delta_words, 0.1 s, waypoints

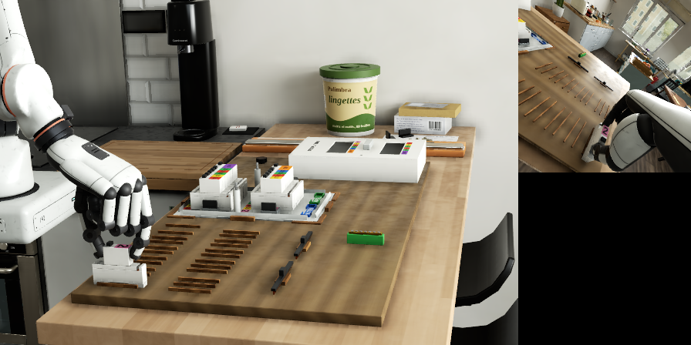R -249 462 1326, 0 100 0, 97 0 -25, 21, tips 22 38 176, 22 98 178, 9 62 92, -14 58 81, -30 58 74. Base. Camera 544, -1 25 97, 100 4 0

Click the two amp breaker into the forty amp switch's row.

R right 1 down 1 away 1 tipright 1 close 15t502521495i503479495m500501497r500502498l500500499 B500500500
